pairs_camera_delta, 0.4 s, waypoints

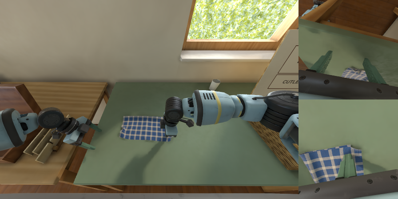R 97 185 539, 0 72 70, 0 70 -72, 0. L -271 198 505, 48 62 62, -1 -70 71, 80. Base. Head 0 45. Camera 530, 0 -71 -70

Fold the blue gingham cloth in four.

R: position x=+0 y=+3 z=+3 | base forward=+0 left=+0 turn_left=+0.0 | head pan=+0.2 tilt=-0.1
